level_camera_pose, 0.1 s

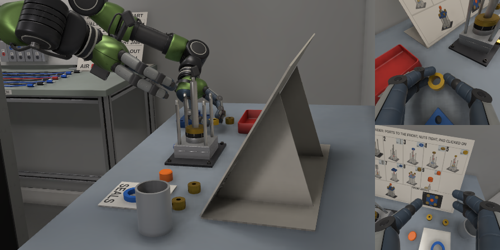R -48 173 841, 85 51 -17, -10 -17 -98, 53, tips 0 -36 146, 12 35 147, -12 35 147. L 48 349 1228, 46 57 -68, -89 22 -41, 18, tips 0 19 144, 12 -12 144, -12 -21 146. Base. Camera 387, -2 28 96, 100 5 0
R488543460585551483490483402053t500500500i500500500m500500500 L512587557546557432411522459018t500500500i500500500m500500500 B500500500

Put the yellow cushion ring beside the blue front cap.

R488543460585550483490483402054i500500499m500500499 L512587557546557432411522459004t500499500i500496501m500506498
